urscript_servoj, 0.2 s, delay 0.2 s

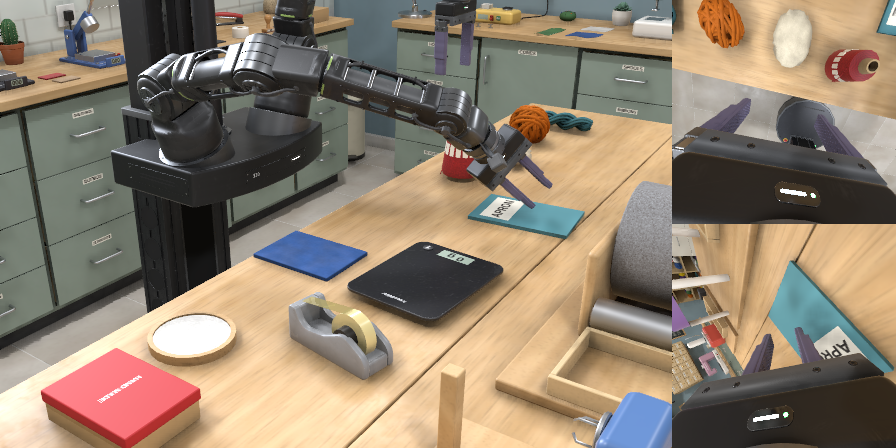R joints 5 66 31 55 -14 35 41, 766 58 54, 41 61 -67, -39 -55 -74, 38. L joints -75 20 -94 98 1 76 -18, 441 321 211, 0 0 -100, 0 -100 0, 110. Torso joints 526. Camera 1251 -1253 589, -54 74 -41, 81 59 -1
servoj([0.0863, 1.1562, 0.5325, 0.9617, -0.2475, 0.6127, 0.7214]) # right
rq_move(166) # right
servoj([-1.3034, 0.3419, -1.6381, 1.7172, 0.0097, 1.3326, -0.3211]) # left
rq_move(0) # left
set_torso([0.526])

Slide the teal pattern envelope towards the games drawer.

servoj([0.0729, 1.1738, 0.5238, 0.9398, -0.2513, 0.5999, 0.7244]) # right
servoj([-1.3011, 0.3420, -1.6361, 1.7164, 0.0100, 1.3337, -0.3215]) # left
